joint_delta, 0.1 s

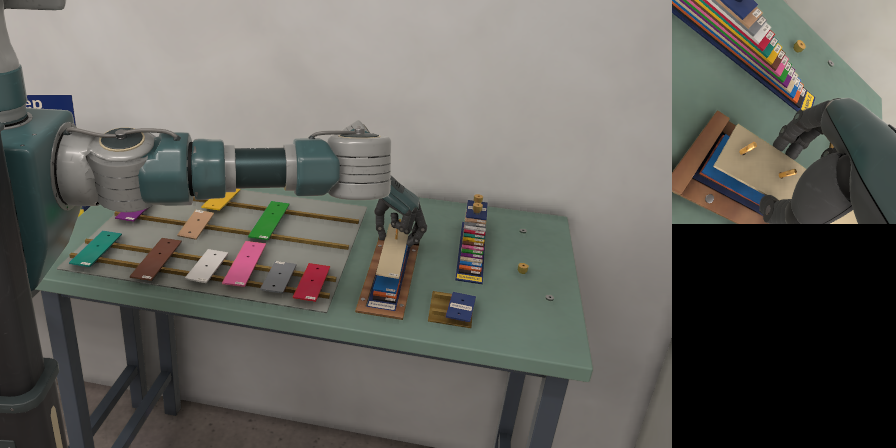R joints 100 84 -116 88 -123 88 -70, 414 -605 53, -4 1 -100, -19 -98 -1, 42, tips 14 17 124, 24 74 125, 6 75 126, -10 40 62, -21 39 56. Torso joints 682. Base. Camera -862 -474 768, 88 0 -48, 2 -100 4

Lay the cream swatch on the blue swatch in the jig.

R489496496497501488509485t500503500i500498499m500499499r500500501l500500500 B500500500
